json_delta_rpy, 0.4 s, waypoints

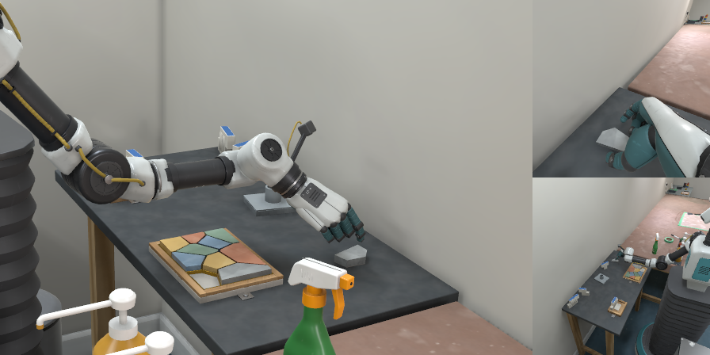R 656 -347 68, 59 11 -80, 16 -99 -2, 38, tips 15 10 125, 15 83 125, 7 43 74, -10 40 66, -21 39 59. Camera -383 -1501 764, 55 75 -36, 82 -58 4

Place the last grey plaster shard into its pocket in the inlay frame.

{"arm": {"position": {"x": 19.0, "y": -7.7, "z": -18.6}, "rotation": {"roll": -0.6, "pitch": -1.2, "yaw": -8.7}, "thumb": {"thumb_x": 0.1, "thumb_y": -1.5, "thumb_z": 0.0}, "index": {"index_x": 0.0, "index_y": 0.4, "index_z": 0.0}, "middle": {"middle_x": 0.0, "middle_y": 0.0, "middle_z": -0.5}, "ring": {"ring_x": 0.0, "ring_y": 0.1, "ring_z": 0.0}, "little": {"little_x": 0.2, "little_y": -0.4, "little_z": -0.3}}}
